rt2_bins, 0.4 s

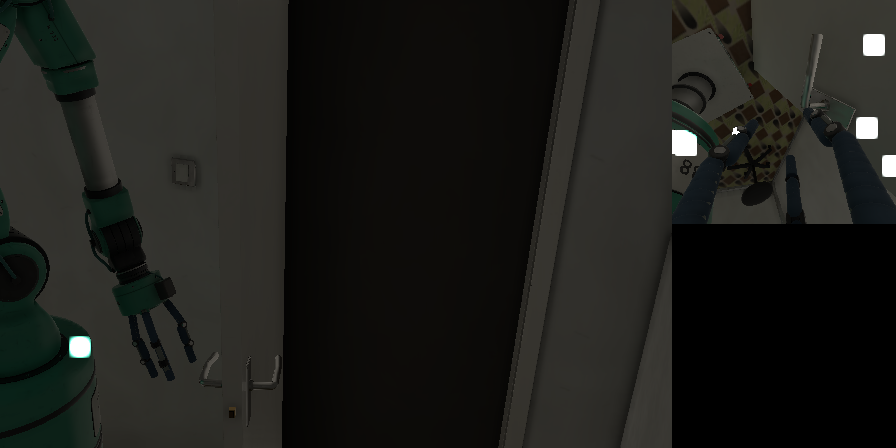R 316 -15 1065, 25 -34 -91, 93 33 14, 80. Camera 122 -1168 1809, 41 85 -35, 91 -42 4

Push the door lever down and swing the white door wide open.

1 128 128 128 128 128 128 95
